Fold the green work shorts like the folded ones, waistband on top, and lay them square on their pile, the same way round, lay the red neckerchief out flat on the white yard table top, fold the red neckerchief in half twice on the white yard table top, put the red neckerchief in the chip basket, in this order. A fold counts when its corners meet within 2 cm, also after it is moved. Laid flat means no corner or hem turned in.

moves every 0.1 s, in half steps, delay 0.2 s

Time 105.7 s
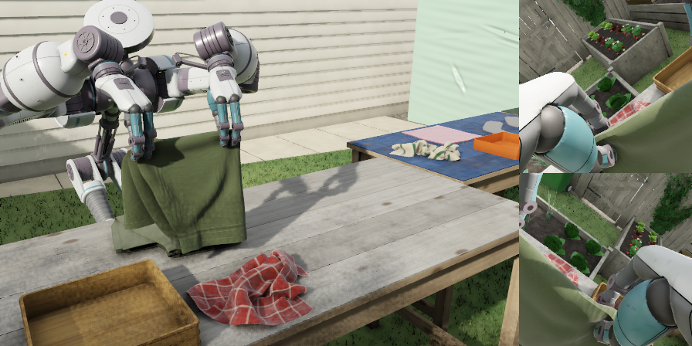C519 R431568497504600493558492419001t521546652i534567655m505567655e311559555 L476568518503600492466508594001t523451652i530429653m506431654e486550656

hold
hold
hold
R503500495 L505502493
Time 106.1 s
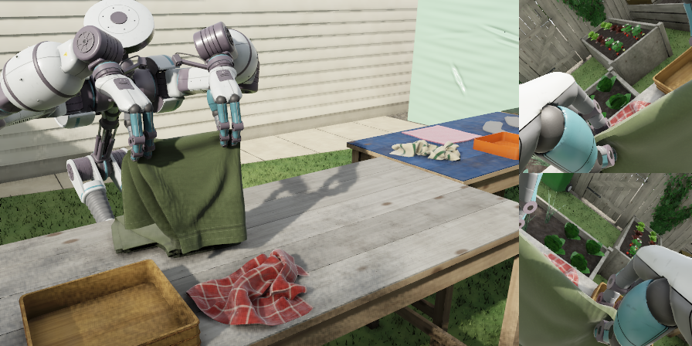C519 R431568497504600493558492419001t521546652i534567655m505567655e311559555 L476568518503600492466508594001t523451652i530429653m506431654e486550656

R509504487 L509504487
R517508480 L517508480
R520512475 L520512475
R523514475 L524514473
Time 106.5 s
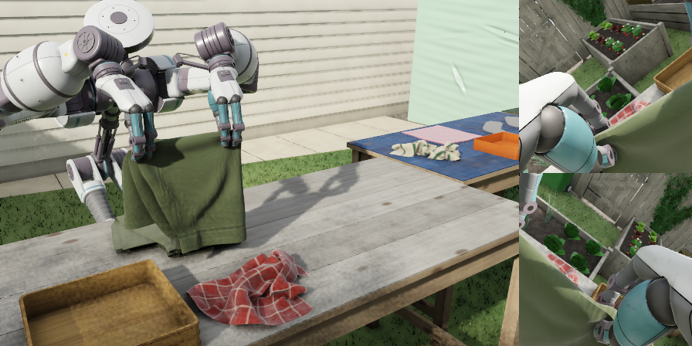C519 R431568496504600493558492419001t521546652i534567655m505567655e312559555 L476569517503600492466508594001t523451652i530429653m506431654e485550655

R522516476 L523516475
R518520481e521498498 L518520478
R513526485499502502500 L513526485500498497500
R506530492 L507532493
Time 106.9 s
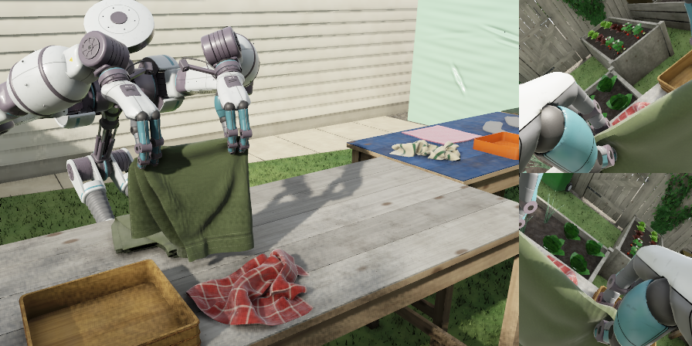C519 R436571491504600493558492419001t521546652i534567655m505567655e318560554 L481572512503600493466508594001t523451652i530429653m506431654e481551651

R503536500500500500500 L503536500
R500536503 L503536502500500500500
R499536504 L499534504e511516508
R496532509498500499500 L497534510e518514516
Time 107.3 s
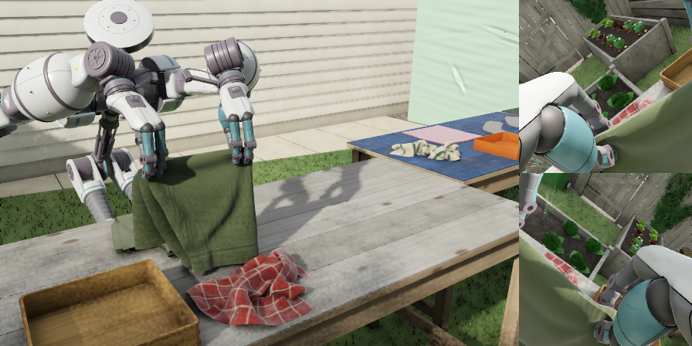C519 R438577489503600493557493418001t521546652i534567655m505567655e319561554 L483578510504600493465508593001t523451652i530430653m506431654e480554650

R496530517 L496528517498500499500
R491520526497500498500 L493520527497500498500
R488508531 L487510532496500499500
R482504536497500498500 L485504536496500499500
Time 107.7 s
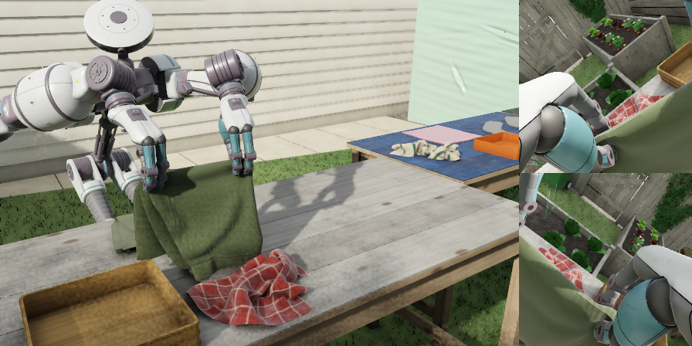C519 R437584491504600493557492418001t521546652i534567655m505567655e316565554 L482585511504600492465509593001t523451652i530430653m506431654e484558653

R483502537496500499500 L482502536496500499500
R480502535494500498500 L480502535497500498500
R481500533494500498500e465500505 L483502534495500497500
R480502535495498497500e465500505 L481502533494500498500
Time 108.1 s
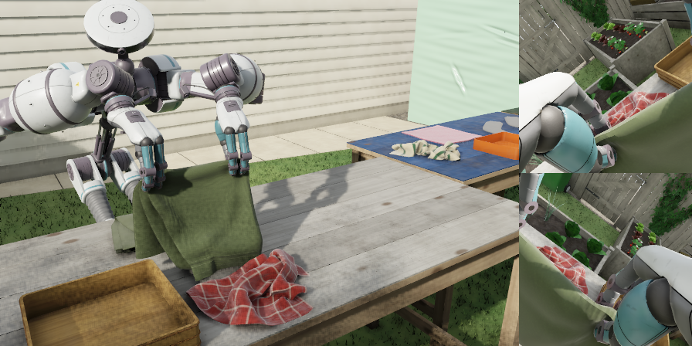C519 R435586497505599489557488419001t521546652i534567655m505567655e310567555 L479586518505599488465513593001t523451652i530430653m506431654e491561660

R482500536495498497500e464500506 L480500535494500498500
R480502535495500497500 L480502535494500498500
R481500533495500497500 L480500532
R481502531496500499500 L484502530497500498500
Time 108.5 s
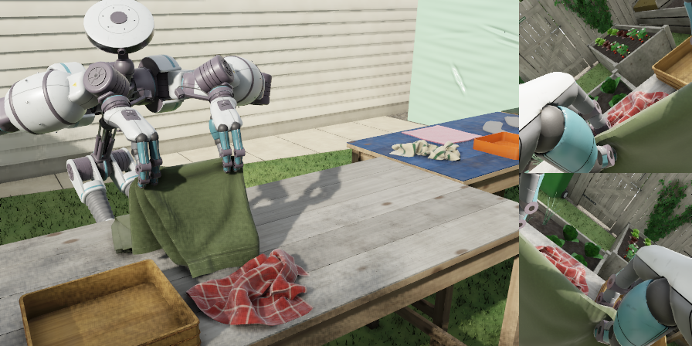C519 R431586504507599485557483420001t521546652i534567655m505567655e302567556 L476587524507598484465517592001t523451652i530429653m506431654e497563666

R486500527 L484498526e515498520
R488498521498500499500 L488500521498500499500e511496515
R492498514498500499500 L492498514e508498513
R495498507 L495500507500500500500e504500508
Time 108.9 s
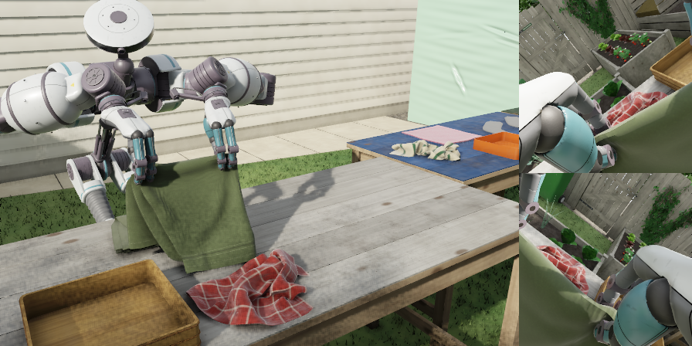C519 R427587510509598481557480420001t521546652i534567655m505567655e297568557 L472587530509598481466521592001t523451652i530429654m506431654e501564671

L499500502500500500500
hold
hold
hold
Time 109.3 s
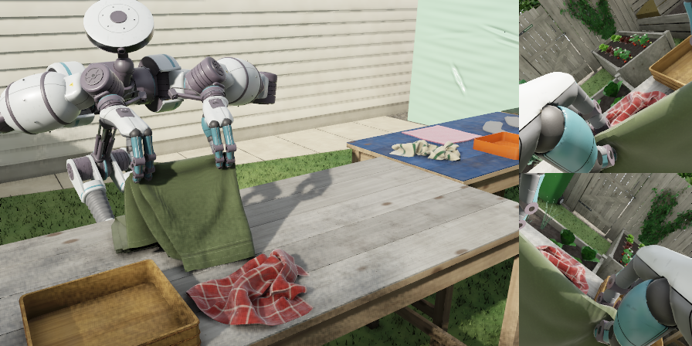C519 R426586512509598480556479420001t521546652i534567655m505567655e295568557 L471587532509598480466522591001t523451652i530429654m506431654e502564673

hold
R499498502
R499498502
hold
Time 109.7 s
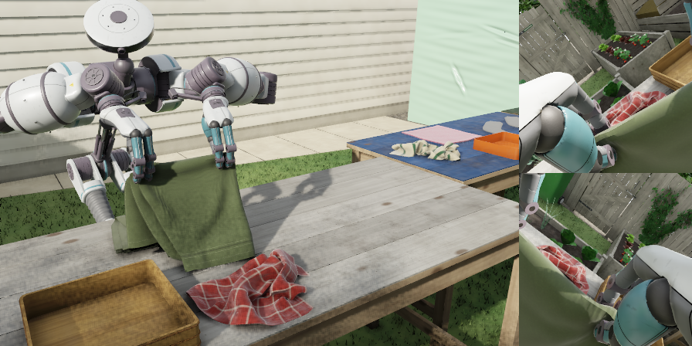C519 R426586512509598480556479420001t521546652i534567655m505567655e295568557 L471587532509598480466522591001t523451652i530429654m506431654e502564673

hold
hold
R500498500
hold
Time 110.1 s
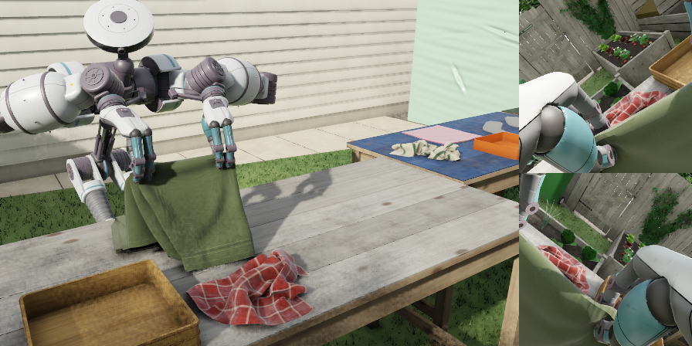C519 R426586512509598480556479420001t521546652i534567655m505567655e295568557 L471587532509598480466522591001t523451652i530429654m506431654e502564673

hold
R494500508497500498500 L496500509497500498500
R490500517491500496500 L490500517491500496500
R483502527486500492500 L485502528486500492500
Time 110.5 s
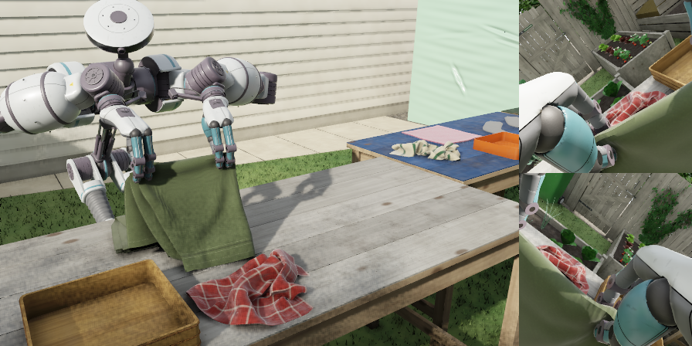C519 R426586512509598481556479420001t521546652i534567655m505567655e295568557 L471587532509598480466522591001t523451652i530429654m506431654e502564673

R481502533483500493500 L481504533483500493500
R478506534481498492500 L480508535481502492500
R481506533481498492500t504529489 L478508534481502492500e520522534
R480510532483500490500 L481508533481500492500e518520533
